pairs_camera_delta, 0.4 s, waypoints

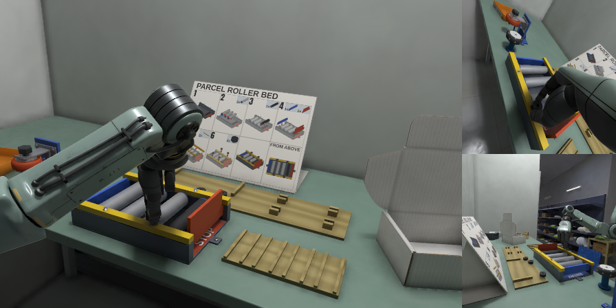R -155 113 732, -6 93 35, -31 -35 88, 11, tips 20 35 148, 21 76 150, 8 54 76, -13 52 67. Camera 1283, 6 -93 -35

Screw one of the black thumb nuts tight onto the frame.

position x=+0 y=+5 z=+2 rotation rx=-0.1 ry=+1.9 rz=+0.7 grip=-11 thumb thumb_x=+1 thumb_y=+13 thumb_z=-3 index index_x=+1 index_y=-12 index_z=-3 middle middle_x=+0 middle_y=+0 middle_z=+0 ring ring_x=+0 ring_y=+0 ring_z=+0
